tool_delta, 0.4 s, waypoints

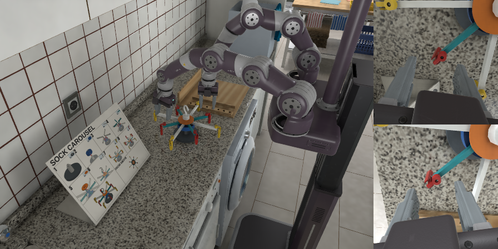R 106 817 1264, 0 100 0, -99 0 14, 52. L -109 814 1180, -10 99 6, 82 12 -55, 54. Base. Camera 971, 0 59 80, 100 0 0

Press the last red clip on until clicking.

R484434431500500499508 L465540423500500501506 B500500500
